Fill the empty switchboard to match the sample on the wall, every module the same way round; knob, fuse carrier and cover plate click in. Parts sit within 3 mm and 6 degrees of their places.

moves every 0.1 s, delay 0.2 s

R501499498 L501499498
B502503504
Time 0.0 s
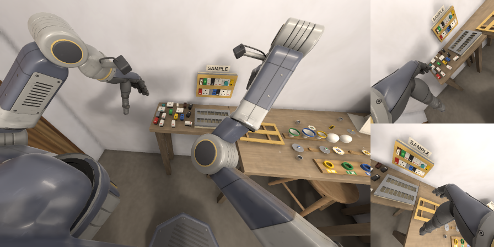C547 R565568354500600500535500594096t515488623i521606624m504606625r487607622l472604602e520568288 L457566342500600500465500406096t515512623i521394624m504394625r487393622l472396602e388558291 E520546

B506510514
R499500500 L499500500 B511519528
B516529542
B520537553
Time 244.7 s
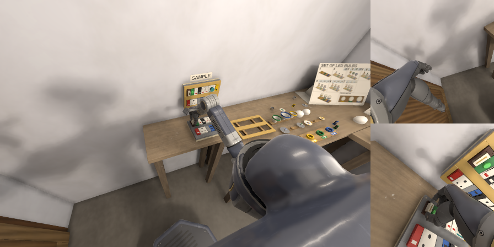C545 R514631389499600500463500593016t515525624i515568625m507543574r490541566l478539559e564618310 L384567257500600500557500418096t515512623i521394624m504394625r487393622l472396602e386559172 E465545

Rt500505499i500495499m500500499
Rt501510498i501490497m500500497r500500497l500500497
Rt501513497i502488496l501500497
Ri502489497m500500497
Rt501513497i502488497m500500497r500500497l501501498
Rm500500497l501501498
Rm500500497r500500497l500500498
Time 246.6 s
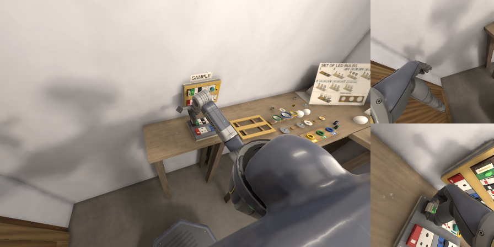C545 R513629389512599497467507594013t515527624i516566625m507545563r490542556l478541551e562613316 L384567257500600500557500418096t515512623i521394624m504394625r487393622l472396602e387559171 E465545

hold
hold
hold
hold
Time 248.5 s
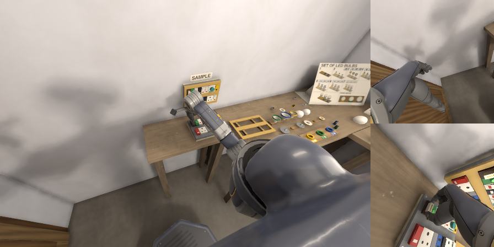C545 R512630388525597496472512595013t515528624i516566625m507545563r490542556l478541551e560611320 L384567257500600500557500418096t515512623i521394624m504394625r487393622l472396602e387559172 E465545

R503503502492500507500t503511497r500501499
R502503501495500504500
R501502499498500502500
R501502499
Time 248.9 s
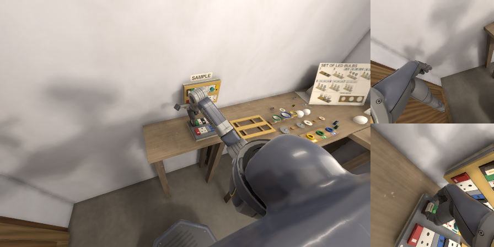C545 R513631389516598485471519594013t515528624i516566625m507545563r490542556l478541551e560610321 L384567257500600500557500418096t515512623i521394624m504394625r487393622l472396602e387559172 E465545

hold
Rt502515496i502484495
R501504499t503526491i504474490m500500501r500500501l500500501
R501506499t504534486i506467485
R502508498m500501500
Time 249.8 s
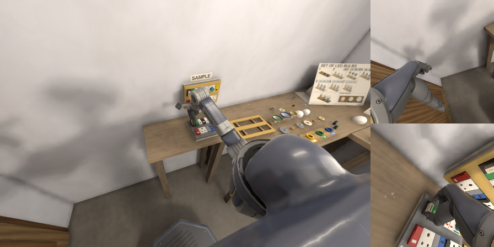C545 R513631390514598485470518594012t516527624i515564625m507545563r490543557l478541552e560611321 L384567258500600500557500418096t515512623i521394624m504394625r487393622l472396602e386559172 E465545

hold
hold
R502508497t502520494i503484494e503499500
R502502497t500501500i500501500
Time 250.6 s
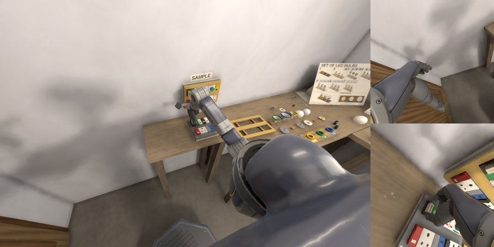C545 R513631389515598484471520593016t515524624i516564624m507545563r490542556l478541551e560610321 L384567258500600500557500418096t515512623i521394624m504394625r487393622l472396602e386559172 E465545

R503490494504499503500t500497500i500507501m500498506r500497503l501498505
R505495491506499506500t500499501i499504501m500498507r500498506l501499504
R506498489507499507500t500501500m499499507r500499504l501498504
R506499488508499507500m499500505r500500503l501499504
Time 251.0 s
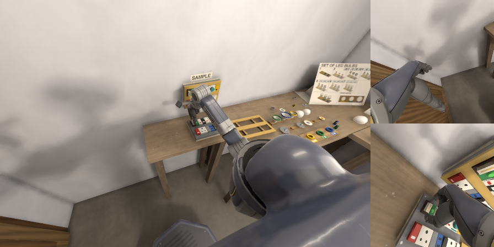C545 R513627388513598486469517594023t515520624i516570625m507544566r490541557l478540552e561610320 L384567257500600500557500418096t515512623i521394624m504394625r487393622l472396602e387559171 E465545

R505500489507499506500t500501500r500500502l501499504
R504500491505500505500r500500502l500501503
R503501495503500503500m500500501r500500502l500500502
Rr500500502l500500501
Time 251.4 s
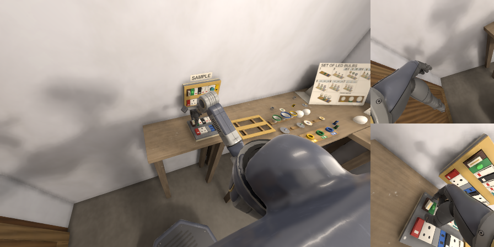C545 R515627384502600498467503594023t515521624i515574626m506543573r490540562l479539558e563618310 L384567257500600500557500418096t515512623i521394624m504394625r487393622l472396602e386559172 E465545

R501502499i501496499r500500502
Rr500500502
Ri501496499
R500502500i500496500
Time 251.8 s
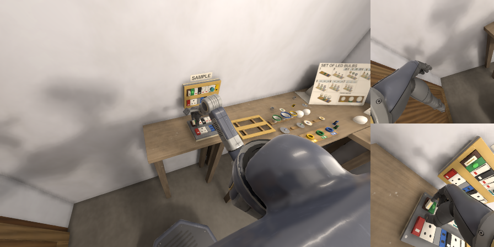C545 R515626383499600501467499594023t515521624i515574626m506543574r490540565l479539559e564620307 L384567257500600500557500418096t515512623i521394624m504394625r487393622l472396602e386559172 E465545

R499502502
R499503504
R499503505
R498504505
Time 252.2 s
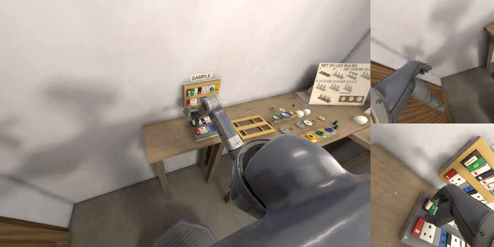C545 R515626384500600501467499594022t515521624i515573625m506543574r490540566l479539559e563619308 L384567257500600500557500418096t515512623i521394624m504394625r487393622l472396602e386559172 E465545

R498505505
R499505505
R499505504
R499505503i500499500
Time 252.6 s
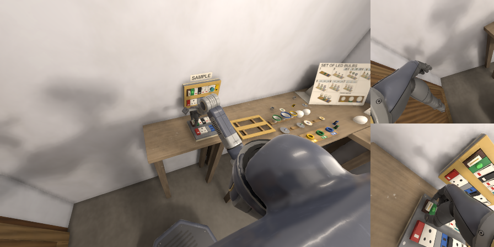C545 R514628386500600500467499594021t515521624i515571625m506543574r490540566l479539559e563619309 L384567257500600500557500418096t515512623i521394624m504394625r487393622l472396602e386559172 E465545

R500505503i500501500
R500503502500500500500i500502500
hold
hold
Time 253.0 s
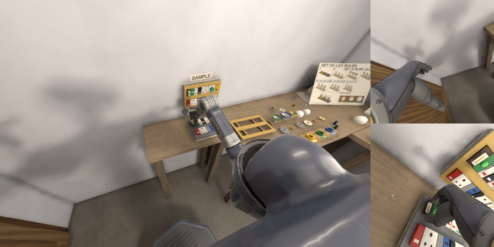C545 R514631388500600500467500594021t515521624i515570625m506543574r490540566l479539559e562619309 L384567257500600500557500418096t515512623i521394624m504394625r487393622l472396602e386559172 E465545

hold
hold
hold
hold
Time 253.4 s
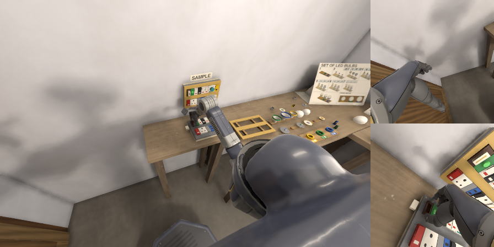C545 R514631388500600500467500594022t515521624i515572625m506543574r490540566l479539559e562619309 L384567257500600500557500418096t515512623i521394624m504394625r487393622l472396602e386559172 E465545

hold
R499491498500499499500t500498500i500502500
R496482497501498498500e504490511
R488481493502494495500
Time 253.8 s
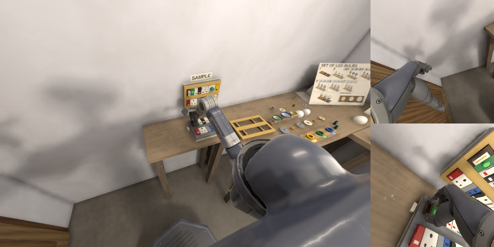C545 R514631388500600500467500594022t515521624i515572625m506543574r490540566l479539559e562619309 L384567257500600500557500418096t515512623i521394624m504394625r487393622l472396602e386559172 E465545

R482487489503491492500
R483496489504492492500
R487505492503494495500
R494508496501497498500
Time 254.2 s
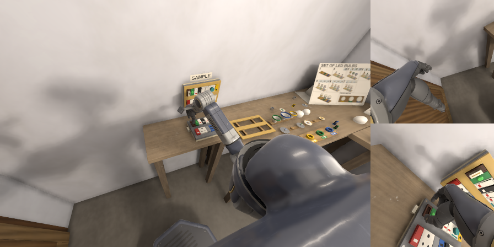C545 R509624386507600503459500591024t515519624i515574625m506543574r490540566l479539559e562615314 L384567257500600500557500418096t515512623i521394624m504394625r487393622l472396602e386559172 E465545

R499508498500499499500
hold
R501501500
hold
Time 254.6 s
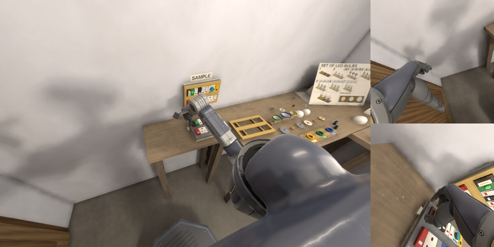C545 R505627384513599506454500589024t515519624i515574625m506543574r490540566l479539559e561616313 L384567257500600500557500418096t515512623i521394624m504394625r487393622l472396602e387559172 E465545

hold
R500501499502501497500t500502500
R499503498503501494500t500501500i500499500
R497504497505502490500
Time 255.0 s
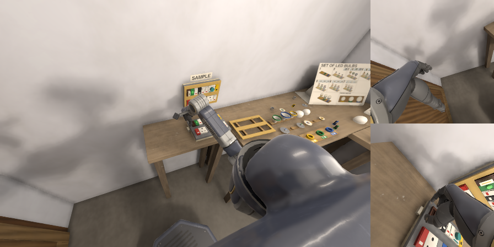C545 R506628384513599507454500589024t515519624i515574625m506543574r490540566l479539559e561616313 L384567257500600500557500418096t515512623i521394624m504394625r487393622l472396602e386559172 E465545

R497505497506503487500
R497506497506503487500
R497506497506503487500
R496506497507502486500e494496508
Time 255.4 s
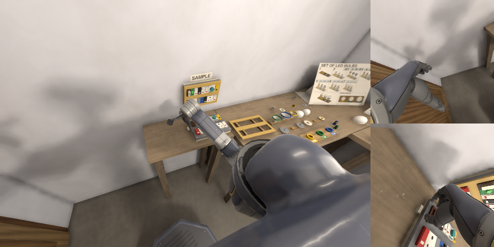C545 R505630383529595513457500590023t515520624i515573625m506543574r490540566l479539559e559616314 L384567257500600500557500418096t515512623i521394624m504394625r487393622l472396602e387559172 E465545

R497506498507502486500
R497506498506503486500
R497507497505503486500
R497506498505503486500
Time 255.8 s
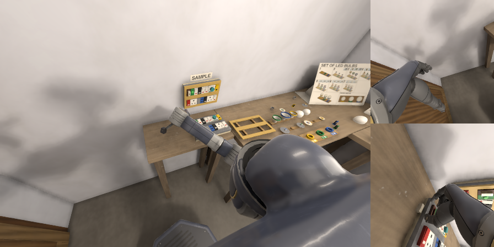C545 R504632383549584521461500592023t515520624i515573625m506543574r490540566l479539559e556615317 L384567257500600500557500418096t515512623i521394624m504394625r487393622l472396602e386559172 E465545

R498506498505503487500
R498505498504502490500
R498504498503501492500
R499503499503501494500
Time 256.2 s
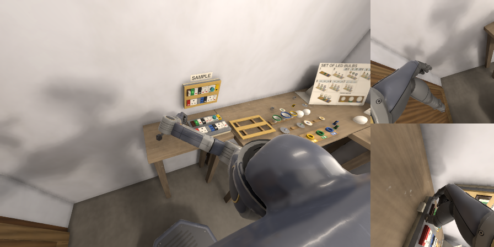C545 R503635382566571524465500594023t515520624i515573625m506543574r490540566l479539559e551614320 L384567257500600500557500418096t515512623i521394624m504394625r487393622l472396602e387559172 E465545

R500501499502501496500
hold
hold
hold
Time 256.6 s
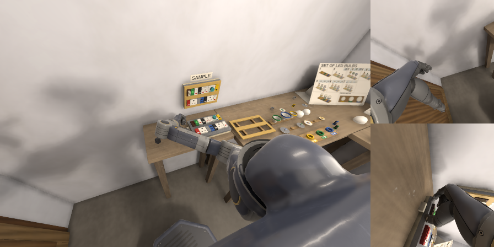C545 R503635382572564526467500594023t515520624i515573625m506543574r490540566l479539559e548613321 L384567257500600500557500418096t515512623i521394624m504394625r487393622l472396602e387559172 E465545

hold
R501500500
R502500500
hold
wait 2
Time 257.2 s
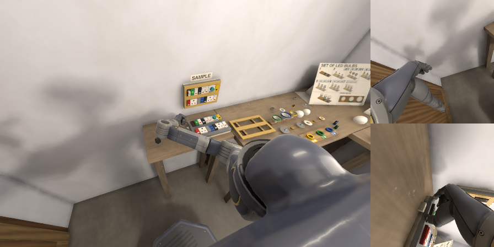C545 R503635382572564525467500594023t515520624i515573625m506543574r490540566l479539559e548613321 L384567257500600500557500418096t515512623i521394624m504394625r487393622l472396602e387559172 E465545

R502505500500499500500
R503510500500498500500
R504512500
R503512499
R503509500e502500499
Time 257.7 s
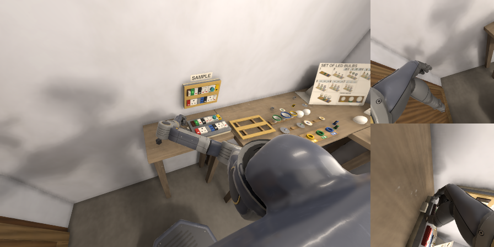C545 R503638382572564527465500594023t515520624i515573625m506543574r490540566l479539559e549614320 L384567257500600500557500418096t515512623i521394624m504394625r487393622l472396602e387559172 E465545

R502506500
hold
hold
hold
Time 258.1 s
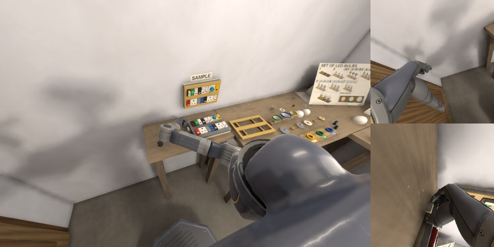C545 R504642382572564527465500594023t515520624i515573625m506543574r490540566l479539559e551615319 L384567257500600500557500418096t515512623i521394624m504394625r487393622l472396602e387559172 E465545

R501499500
Rt500504500i500497500
Rt500505500i500496500
Rt500505500
Rt500505500i500496500
Rt500504500i500496500
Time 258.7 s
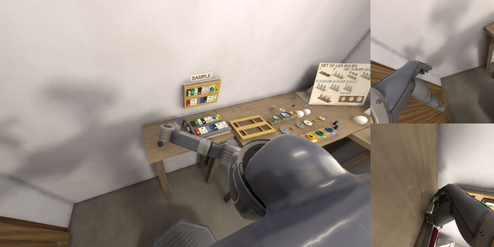C545 R504642382572564527465500594019t515523624i516571625m506543574r490540566l479539559e551615319 L384567257500600500557500418096t515512623i521394624m504394625r487393622l472396602e387559172 E465545

Rt500504500i500496500
Rt499500500i499500500
Rt500506498i500494498r500500499
Rt501513497i501488497m500500497r500500497l501500498
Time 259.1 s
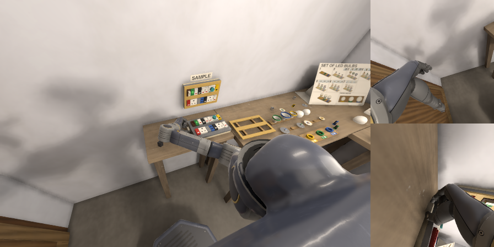C545 R504642382572564527465500594014t515527625i516568626m506543574r490540566l479539559e551615319 L384567257500600500557500418096t515512623i521394624m504394625r487393622l472396602e387559172 E465545

Rt502517495i503483495
Rm500500497r500500497l501501497
Rt501516495m500500497r500500497l501500497
Rm500500497r500500497
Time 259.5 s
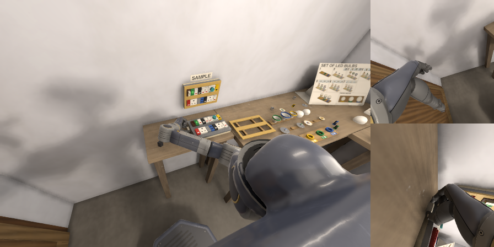C545 R504642382572564527465500594011t515529624i515567625m506543572r490540564l479539558e551615319 L384567257500600500557500418096t515512623i521394624m504394625r487393622l472396602e387559172 E465545

Ri501484495m500500497r500500497l500500498
Rm500500497r500500497l500500498
R500499499
R496492498t502516495m500500497r500501498l500501498
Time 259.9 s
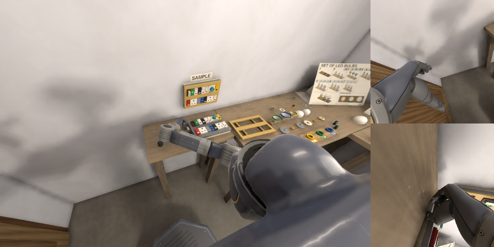C545 R504642382572564527465500594011t515529624i516567625m506543568r490540560l479539555e551615319 L384567257500600500557500418096t515512623i521394624m504394625r487393622l472396602e387559172 E465545

R493485496500500501500
R492487496498500506500
R493492497496500511500m500501498r499501499l500501499
R494495498495500514500
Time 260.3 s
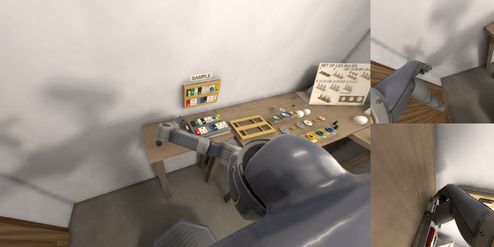C545 R502639381571565527465500594011t515529624i515567625m506543565r491540558l479540553e549614320 L384567257500600500557500418096t515512623i521394624m504394625r487393622l472396602e387559172 E465545

R495497499494500515500
R496498498494500515500m500501499r500501499l500501499
R496499498495500515500
R496499498495500515500
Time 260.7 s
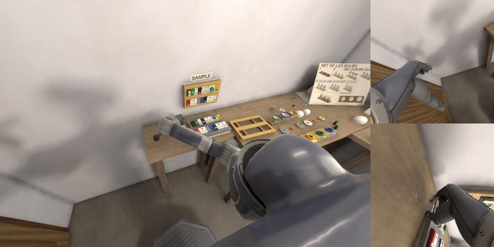C545 R499637381557579521465500594011t515529624i515567625m506544563r490541557l478541552e550615319 L384567257500600500557500418096t515512623i521394624m504394625r487393622l472396602e387559172 E465545

R496499498495500515500r500502499e505502496
R496499499495500515500
R496499499495500515500
R496499498494500514500
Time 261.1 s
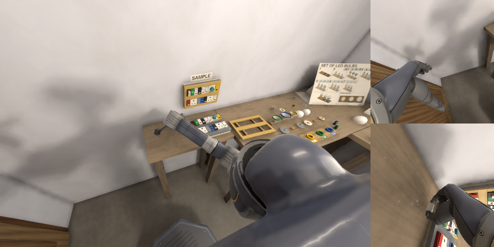C545 R495637380537592514465500594012t515529624i515567625m506545562r490542556l478542551e552617316 L384567257500600500557500418096t515512623i521394624m504394625r487393622l472396602e387559172 E465545

R496499498494500514500
R496499499495500515500
R496500499495500515500
R496500498495500515500
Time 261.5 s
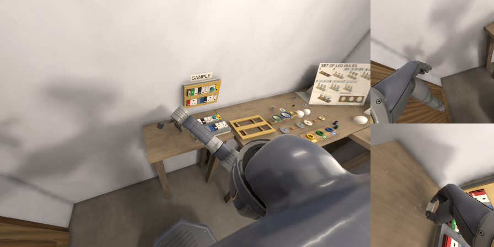C545 R492637379516599506465500594012t515529624i515567625m506545562r490543556l478542551e553620313 L384567257500600500557500418096t515512623i521394624m504394625r487393622l472396602e387559172 E465545

R496500498494500515500
R496500498494500515500
R496501498495500515500
R496501499495500514500
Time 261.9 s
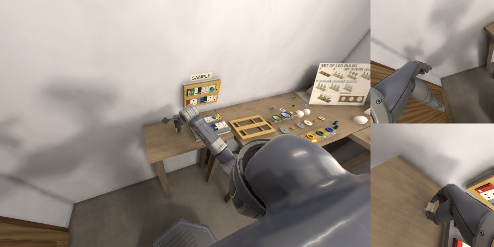C545 R489637378493600497465500594012t515529624i515567625m506545562r490543556l478542551e554622308 L384567257500600500557500418096t515512623i521394624m504394625r487393622l472396602e387559172 E465545

R496500499495500514500
R496500498495500515500
R496501498495500515500
R496502498494500515500e501503492
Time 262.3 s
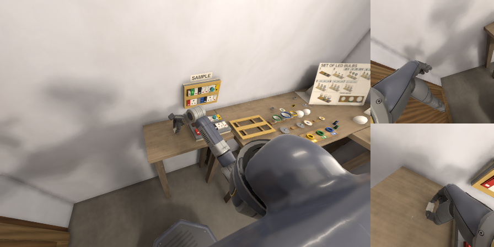C545 R486638377471595489465500594012t515529624i515567625m506545562r490543556l478542551e554625304 L384567257500600500557500418096t515512623i521394624m504394625r487393622l472396602e386559172 E465545

R496501498494500515500e501503493
R497501499495501513500
R497501499497501511500
R498505499498500508500t501516495i503483495
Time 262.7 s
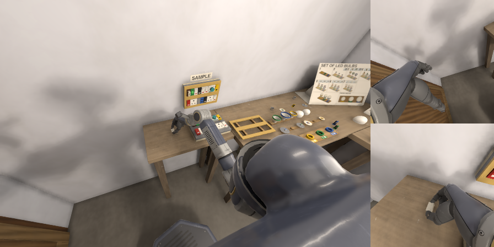C545 R483638376450585481465500594012t515529624i515567625m506545562r490543556l478542551e554627299 L384567257500600500557500418096t515512623i521394624m504394625r487393622l472396602e386559172 E465545

R499509499498500505500
R500510499
R500509499
hold
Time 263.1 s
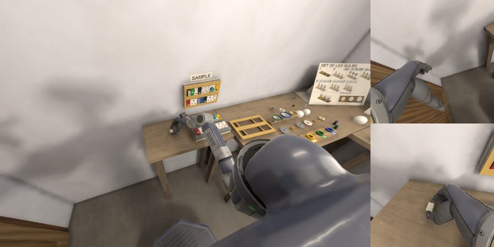C545 R481640376440577478466500594012t515529624i515567625m506545562r490543556l478542551e553629296 L384567257500600500557500418096t515512623i521394624m504394625r487393622l472396602e386559172 E465545

R501501499
hold
hold
Rt500508498i501491498
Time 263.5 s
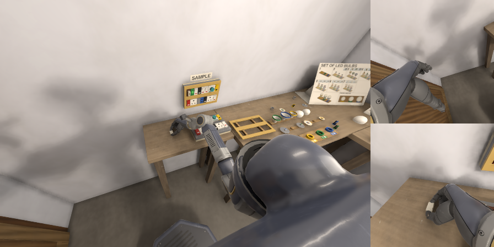C545 R481642376439576478466500594012t516530624i516567625m506545562r490543556l478542551e552629296 L384567257500600500557500418096t515512623i521394624m504394625r487393622l472396602e386559172 E465545

Rt499500500i500499500
Rt500498500i500501500
Rt500497500i500503500
Rt499496500i500504500
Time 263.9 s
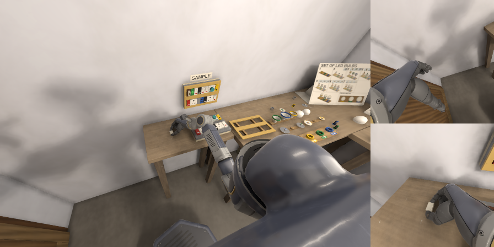C545 R481642376439576478466500594012t516529624i516568625m506545562r490543556l478542551e552629295 L384567257500600500557500418096t515512623i521394624m504394625r487393622l472396602e386559172 E465545

Rt499493500i500506500m500499503r500499502l500499501
Rt499492500i500507500m500499506r500496504l500500503
Rt498491500i499506500r500499505l500499503
Rt498493500i499505500m500500506r500499503l501498506
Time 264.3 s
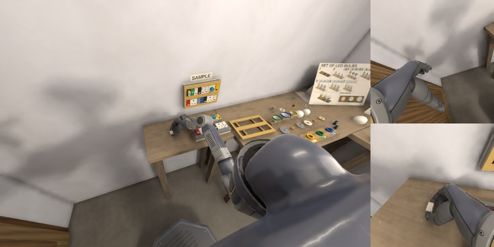C545 R481642376439576478466500594017t516526624i516571625m506545563r490543556l478542551e552629295 L384567257500600500557500418096t515512623i521394624m504394625r487393622l472396602e386559172 E465545

Rt498494500m500500506r500500506
Rt499501500i500499500m500500506r500499506l501499505
Rt500509499i501492499m500500502r500499503l500500502
Rt500516498i501486498m500500497r500501498l500501498
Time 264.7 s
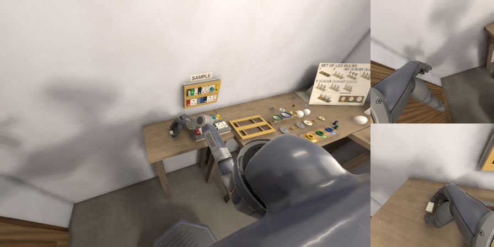C545 R481642376439576478466500594027t516518624i515576625m506544571r490541561l479539557e552629296 L384567257500600500557500418096t515512623i521394624m504394625r487393622l472396602e386559172 E465545

Rt500518497i501484497m500500497r500500497l501500497
Rt498494501i499504501m500500502r500500502l500500501
Rt498490502i499508502m500500502r500500502l500500502
Rt498488502i499509502m500500502r500500502l500500502
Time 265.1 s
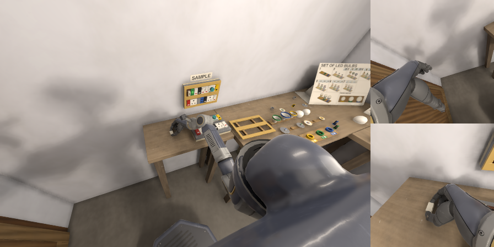C545 R481642376439576478466500594013t516528623i516567624m506544571r490541563l479540557e552629295 L384567257500600500557500418096t515512623i521394624m504394625r487393622l472396602e386559172 E465545

Rt498491501i499507501m500500501r500500501l500500501
Rt498493500
Rt498495500
hold
